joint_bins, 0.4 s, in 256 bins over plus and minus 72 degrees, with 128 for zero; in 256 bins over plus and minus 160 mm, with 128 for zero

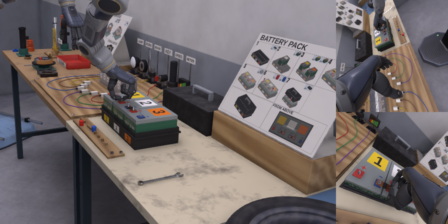R joints 29 81 -129 98 28 -60 112, 482 -127 106, 0 0 -100, 99 -15 0, 0, tips 18 36 106, 19 56 108, 7 46 63, -10 43 56, -22 42 51. L joints 68 68 -80 99 86 -88 -47, 420 270 252, -7 25 -97, -25 93 26, 85, tips 15 3 124, 21 -97 125, 4 -97 125, -12 -98 122, -27 -94 107. Torso joints 683. Base. Camera -91 -1344 534, 50 80 -32, 86 -51 6

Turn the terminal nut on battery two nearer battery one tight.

109 110 154 104 152 76 167 0 128 128 128 128 128 128 128 128 128 128 128 128 128 128 128 128 128 128 128 128 128 128 226 128 128 128 128 128 128 128 128 128 128 128 128 128 128 128 129 128 128 128
